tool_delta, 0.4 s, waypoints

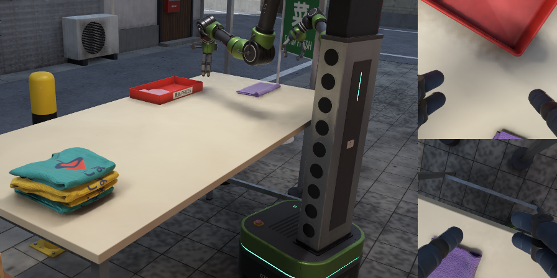R 462 455 2527, -12 99 9, 98 14 -16, 47, tips 0 -33 146, 12 31 147, -12 31 147. L 15 493 2244, 0 100 0, 15 0 99, 82, tips 0 50 146, 12 -50 147, -12 -49 146. Base. Camera 603, 1 35 94, 100 -4 0

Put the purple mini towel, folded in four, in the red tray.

R500500500t500500500i500500500m500500500 L399560518500500521486t500493500i500509500m500509500 B500500500
